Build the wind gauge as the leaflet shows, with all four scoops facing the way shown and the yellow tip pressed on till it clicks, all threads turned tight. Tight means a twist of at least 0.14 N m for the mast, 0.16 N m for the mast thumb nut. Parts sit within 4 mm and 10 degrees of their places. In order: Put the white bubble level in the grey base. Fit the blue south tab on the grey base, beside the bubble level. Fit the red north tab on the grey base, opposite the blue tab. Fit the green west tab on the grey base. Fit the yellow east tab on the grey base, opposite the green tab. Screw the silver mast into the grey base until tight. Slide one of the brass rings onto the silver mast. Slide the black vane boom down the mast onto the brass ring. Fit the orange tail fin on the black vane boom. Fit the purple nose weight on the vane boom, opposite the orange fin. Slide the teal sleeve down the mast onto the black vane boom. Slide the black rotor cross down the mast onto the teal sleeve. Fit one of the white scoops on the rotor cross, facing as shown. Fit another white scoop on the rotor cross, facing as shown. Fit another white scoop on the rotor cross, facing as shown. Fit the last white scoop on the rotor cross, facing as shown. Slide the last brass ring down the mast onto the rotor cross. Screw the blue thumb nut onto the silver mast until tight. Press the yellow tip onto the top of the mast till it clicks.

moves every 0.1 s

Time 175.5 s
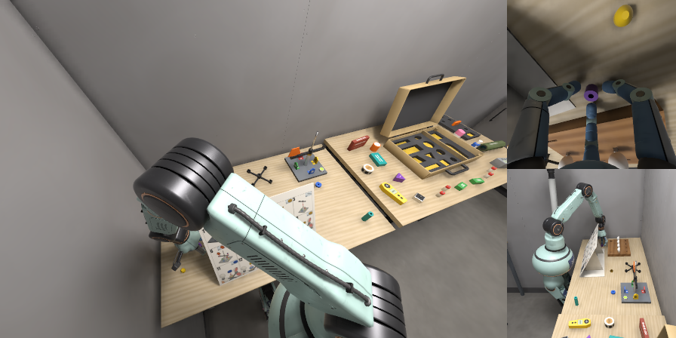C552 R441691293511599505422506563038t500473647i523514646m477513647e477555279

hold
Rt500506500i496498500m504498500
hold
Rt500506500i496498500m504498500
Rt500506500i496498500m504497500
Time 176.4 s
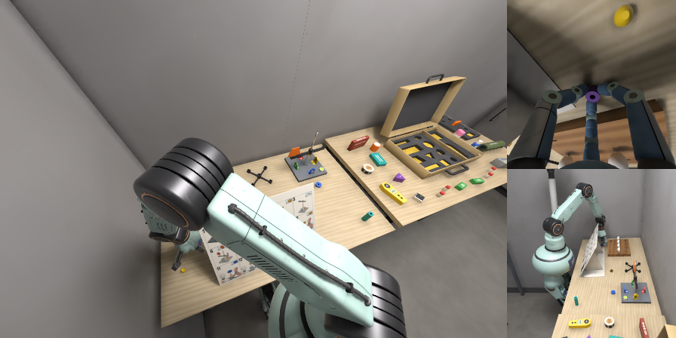C552 R441691293511599505422506563019t500485647i516510647m484509647e477555279

Rt500503498i497498498m504498498
Rt500507496i492495496m509494495
Rt500512494i488493493m513492492
Rt500512494i487492492m514492492
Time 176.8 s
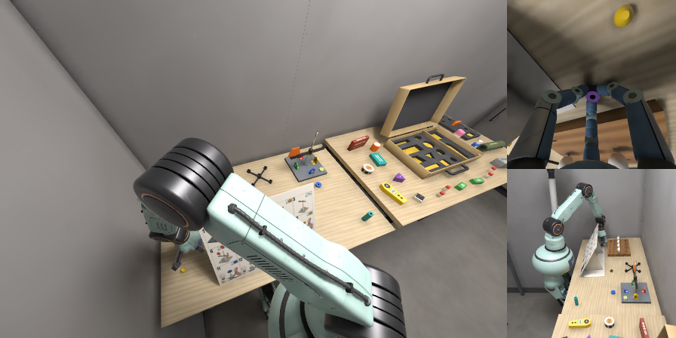C552 R441691293511599505422506563016t500486646i515509646m485509646e477555279

Rm513492493
Ri487493493
Rt500511495
hold
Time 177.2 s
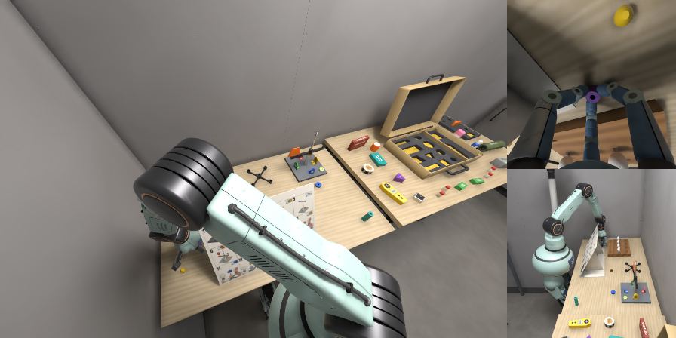C552 R441691293511599505422506563016t500486646i515509646m485508646e477555279

hold
R500489502
R498476504501500500500
R493465511502503500500
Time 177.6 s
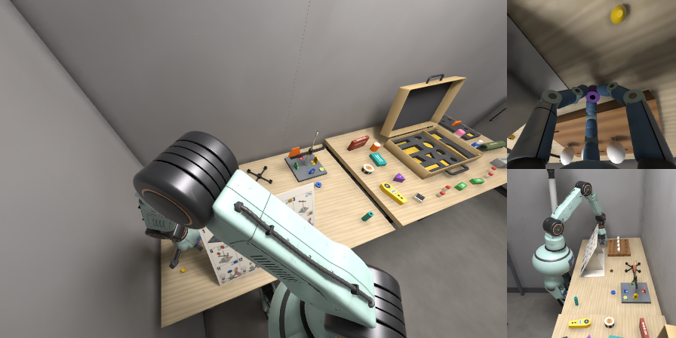C552 R441685295511599506423505563016t500486646i515509646m485508646e479551278

R489461519504506499500
R490463530504511499500
R497471538504515500500
R512475543503520500500
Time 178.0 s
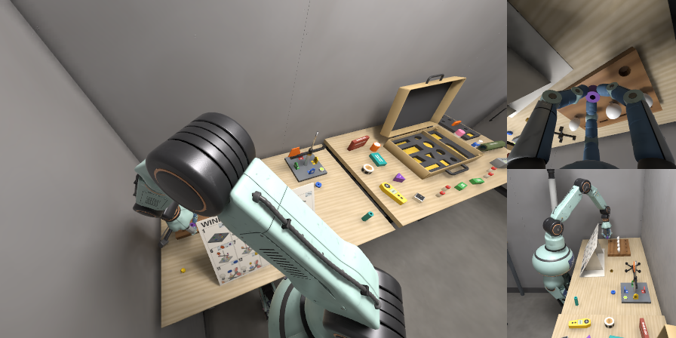C552 R439670309513599509436502577016t500487646i515509646m485508646e485545280

R528478542502524500500
R539478538502526500500
R546478533502527501500
R551478529502529501500
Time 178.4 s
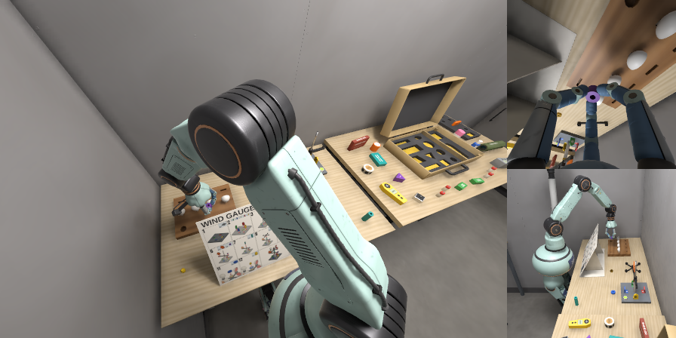C552 R457660325514599505472499596016t500487646i515509646m485508646e497538287

R552479526502530500500
R552479525502531500500
R553479525502533501500
R553479524502535501500
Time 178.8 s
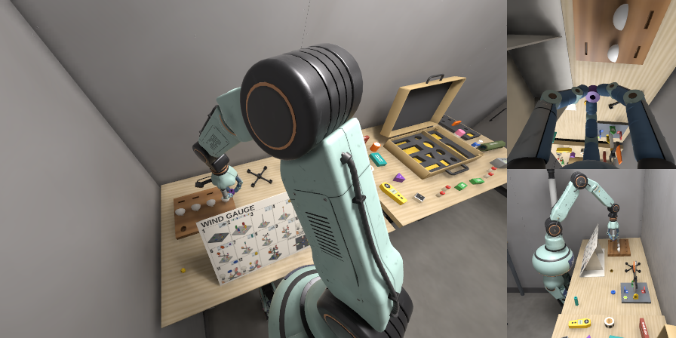C552 R477652335514599501514497599016t500487646i515509646m485508646e512530290

R553479524502536501500
R553479525502537500500
R553479525502539500500
R552480526503539501500
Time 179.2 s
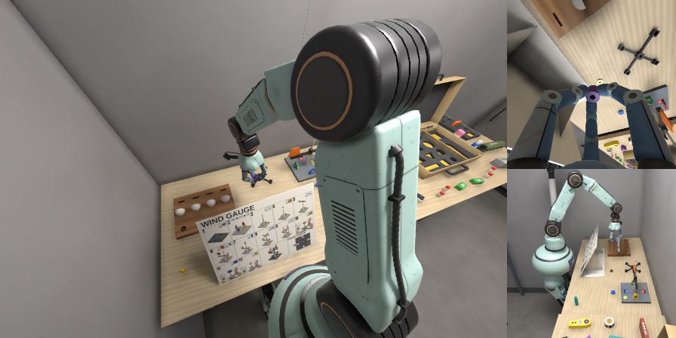C552 R503641347511599496571495570016t500487646i515509646m485508646e526525290

R552480527503539501500
R552481528503539501500
R551481530502539501500
R550481531502538501500
